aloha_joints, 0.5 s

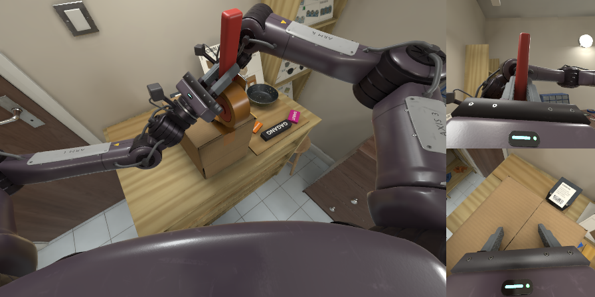R joints 100 27 -91 82 -60 16 80, 590 24 1064, 17 55 -82, 95 -30 0, 74. L joints 75 48 -98 125 43 1 58, 455 -56 1252, 37 -78 51, -86 -50 -13, 22. Torso joints 725. Base. Head -6 56. Camera 125 -7 1424, 55 -6 -83, -10 -99 0
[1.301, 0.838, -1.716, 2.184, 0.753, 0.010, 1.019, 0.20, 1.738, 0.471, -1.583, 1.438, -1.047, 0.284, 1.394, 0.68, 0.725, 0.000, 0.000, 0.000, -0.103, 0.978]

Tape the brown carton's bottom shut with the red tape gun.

[1.295, 0.835, -1.717, 2.185, 0.756, 0.002, 1.018, 0.00, 1.778, 0.479, -1.578, 1.398, -1.101, 0.365, 1.320, 0.68, 0.725, 0.000, 0.000, 0.000, -0.105, 0.977]
